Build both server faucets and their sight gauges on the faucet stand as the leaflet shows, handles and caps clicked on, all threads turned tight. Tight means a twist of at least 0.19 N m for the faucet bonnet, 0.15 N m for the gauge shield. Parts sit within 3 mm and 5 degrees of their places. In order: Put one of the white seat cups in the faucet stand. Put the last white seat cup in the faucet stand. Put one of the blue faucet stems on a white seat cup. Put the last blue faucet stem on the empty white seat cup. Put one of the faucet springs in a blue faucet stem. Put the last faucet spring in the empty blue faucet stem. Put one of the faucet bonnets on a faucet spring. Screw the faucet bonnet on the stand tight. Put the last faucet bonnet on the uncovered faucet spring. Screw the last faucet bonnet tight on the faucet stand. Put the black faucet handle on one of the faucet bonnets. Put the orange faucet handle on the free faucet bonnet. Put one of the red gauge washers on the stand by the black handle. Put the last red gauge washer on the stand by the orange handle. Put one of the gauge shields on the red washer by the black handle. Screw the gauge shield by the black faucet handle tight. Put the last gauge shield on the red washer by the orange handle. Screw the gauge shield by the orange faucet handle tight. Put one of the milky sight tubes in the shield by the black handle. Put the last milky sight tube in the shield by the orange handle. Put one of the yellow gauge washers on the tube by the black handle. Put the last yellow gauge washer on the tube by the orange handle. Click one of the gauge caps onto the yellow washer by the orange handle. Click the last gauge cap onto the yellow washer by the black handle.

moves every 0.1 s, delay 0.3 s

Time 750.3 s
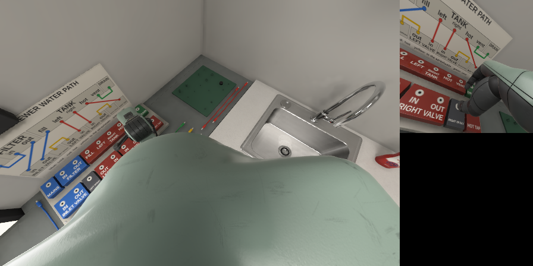C565 R424649328484598514440479578021t519528649i520585650m508553590r487549580e493661253

R563509558498524498500
R565509557498524498500
R566509555497524498500
R567508554497523498500
R568508554498523498500
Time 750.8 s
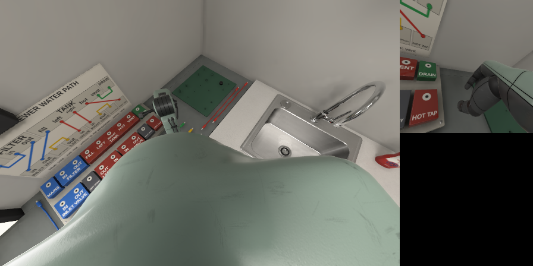C565 R457654360491599512479486597021t519529649i520585650m508553590r487549580e493659264

R568509554498524498500
R566508553497523499500
R564507552497522499500
R562507549498521498500
R558507546498520498500
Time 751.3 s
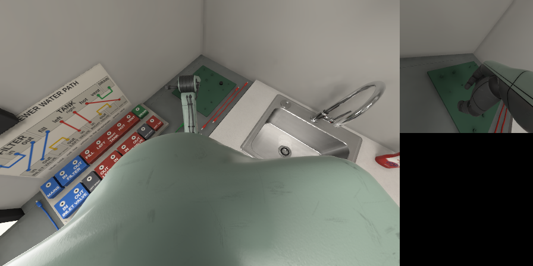C565 R494659389496600508523493597021t519529649i520585650m508553590r487549580e497654284

R553506542498518498500
R547505537499516498500
R541505532500514498500
R534505527500512499500
R526507521499509499500
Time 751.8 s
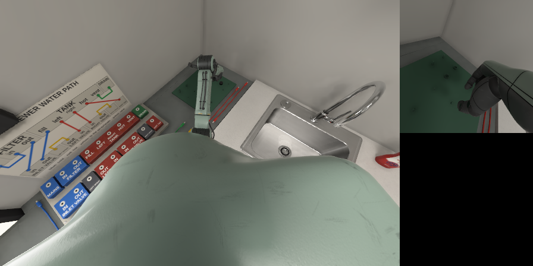C565 R527663413499600502557500582021t519529649i520585650m508553590r487549580e506640307

R515513512500505499500
R506515505
R501510501
hold
hold
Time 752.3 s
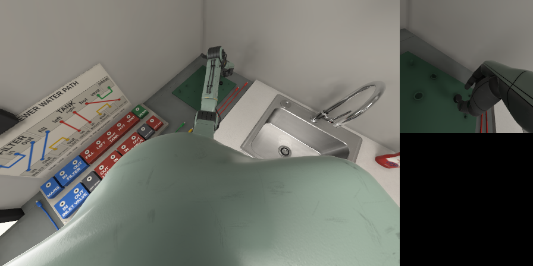C566 R543667426500600499572501569021t519529649i520585650m508553590r487549580e511629319

hold
R500500501
hold
R500503500
R500507498
R500510498
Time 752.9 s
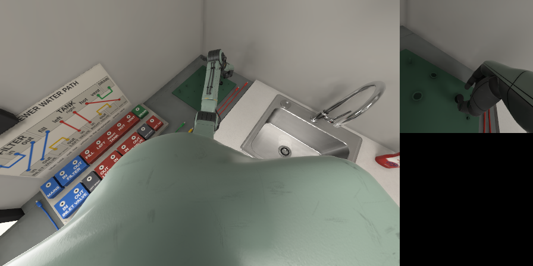C565 R544670426500600500572500569021t519529649i520585650m508553590r487549580e511629319

R500511499
R500509500
R500507500
R500504500
hold
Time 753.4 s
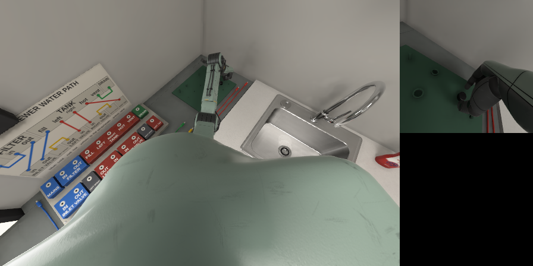C565 R544674426500600500572500569021t519529649i520585650m508553590r487549580e511630318

hold
Rt500502500i500499500
Rt500505500i500497500
hold
Rt500504500i500497500
Rt500504500i500497500
Rt500504500i500497500
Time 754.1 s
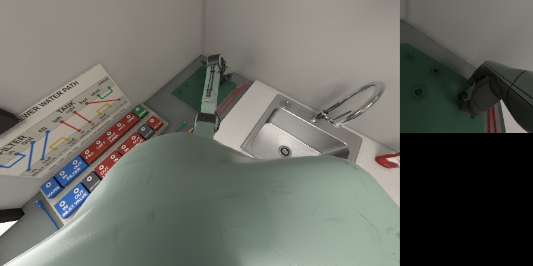C565 R544676426500600500572500569019t519531649i520584650m508553590r487549580e511631317

Rt500504500i500497500
Rt500503500i500497500
Rt500504500i500496500
Rt500501500i500499500
Rt501504498i501495498m500500499r500500499
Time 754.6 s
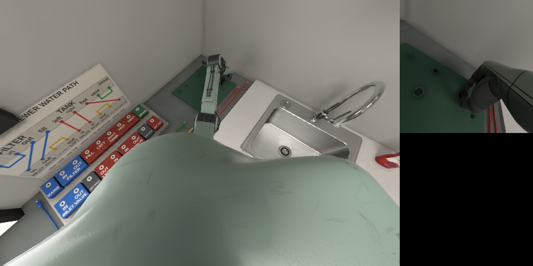C565 R544676426500600500572500569010t520537649i520580650m508553589r487549580e511631317

Rt501509497i502491497m500500496r500500496
Rt501511497i502489497
Ri501490498m500500496r500500496
Rm500500496r500500497
Rm500500496r500500497
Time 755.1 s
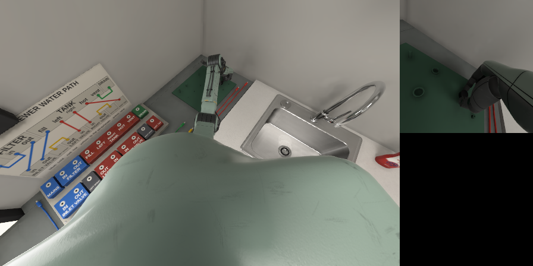C565 R544676426500600500572500569008t520538648i521578650m508553588r487549578e511631317

Rm500500496r500501497
hold
Rm500500496r500501497
hold
R500500499m500500497r500501497
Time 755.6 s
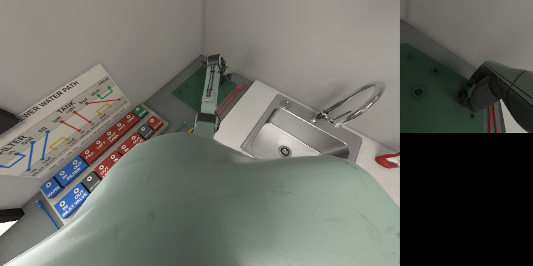C565 R544676426500600500572500569007t520539648i521578650m508553581r487549572e511631317

Rm500501498
hold
Rr500501499
hold
R496495496500499500500
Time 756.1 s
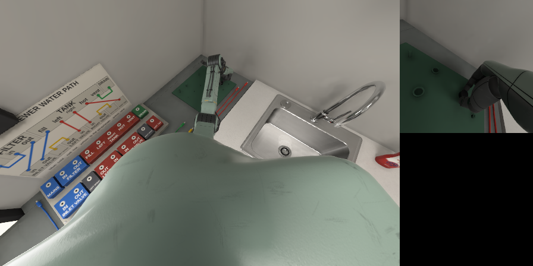C565 R544676426500600500572500569007t520539648i521578650m508554576r487551568e511631317

R489488490500498500500
R481483481500496500500
R473482474500494500500
R467482468500493499500
R463480465500492499500
R460479463500491500500
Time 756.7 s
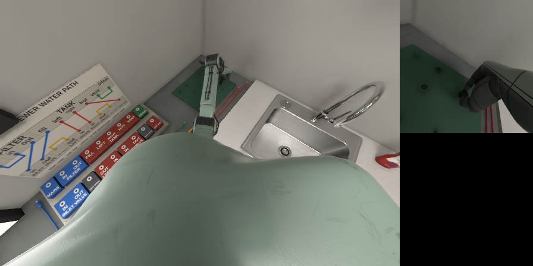C566 R539671421500600501570499572008t520539648i521578650m508554576r487552567e509635313

R459478461500491500500
R458478460500491500500
R457478460499491500500
R456479461499491500500
R455480461499490500500
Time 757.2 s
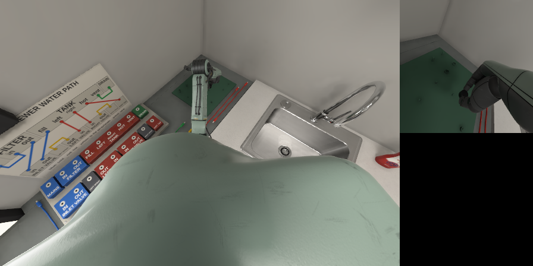C565 R519660402502600503558496581008t520539648i521578650m508554576r487552567e501646298

R454482462500490500500
R453483464500490500500
R450485465500488500500
R449487466500486500500
R447490468500485500500
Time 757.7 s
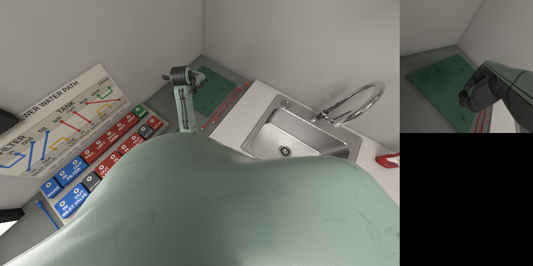C565 R495648381502600505543494590008t520539648i521578650m508554576r487552567e493652287

R446492470500485500500
R445495472501484501500
R443497474501484501500
R442498475501483501500
R442498474501482501500
